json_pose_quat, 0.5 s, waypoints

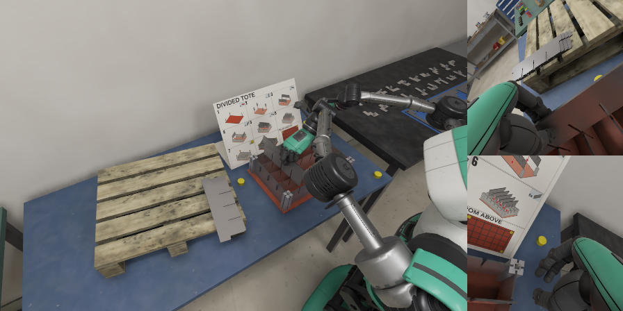R 586 -325 148, -6 3 -100, 84 -54 -7, 14, tips 15 33 124, 24 61 126, 6 61 125, -10 40 66, -21 39 60. L 551 -8 168, -2 10 -99, -20 -98 -10, 0, tips 15 -40 124, 23 -53 125, 6 -53 125, -10 -43 56, -22 -41 51. Base. Camera 229 573 858, 50 -48 -72, -69 -72 -1
{"right": {"position": [0.586, -0.325, 0.148], "rotation": [0.027, -0.878, -0.478, 0.018], "gripper": 0.014, "thumb": [0.015, 0.033, 0.124], "index": [0.024, 0.061, 0.126], "middle": [0.006, 0.061, 0.125], "ring": [-0.010, 0.040, 0.066], "little": [-0.021, 0.039, 0.060]}, "left": {"position": [0.551, -0.008, 0.168], "rotation": [0.051, -0.994, 0.099, 0.017], "gripper": 0.000, "thumb": [0.015, -0.040, 0.124], "index": [0.023, -0.053, 0.125], "middle": [0.006, -0.053, 0.125], "ring": [-0.010, -0.043, 0.056], "little": [-0.022, -0.041, 0.051]}, "base": [0.000, 0.000, 0.000]}

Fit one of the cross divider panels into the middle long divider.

{"right": {"gripper": 0.013, "thumb": [0.015, 0.032, 0.124], "index": [0.024, 0.062, 0.125], "little": [-0.021, 0.040, 0.060]}, "left": {"position": [0.551, -0.008, 0.157], "rotation": [0.052, -0.994, 0.099, 0.019], "thumb": [0.016, -0.056, 0.118], "index": [0.022, -0.045, 0.122], "middle": [0.005, -0.045, 0.120], "little": [-0.021, -0.040, 0.053]}}
